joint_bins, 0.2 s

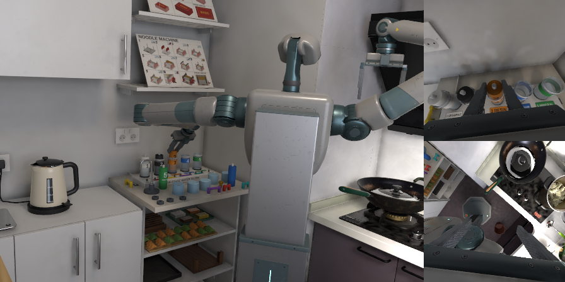R joints 32 130 25 133 -22 101 -126, 176 -328 569, 0 0 -100, -13 -99 0, 128. L joints 62 73 -75 105 -145 79 92, 618 635 161, 42 54 -73, 79 -62 0, 42. Torso joints 822. Base. Camera -1409 -33 651, 96 21 -19, 23 -97 6

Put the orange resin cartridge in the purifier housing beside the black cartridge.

128 128 128 128 128 128 128 255 129 127 122 127 126 125 132 53 128 128 128 128
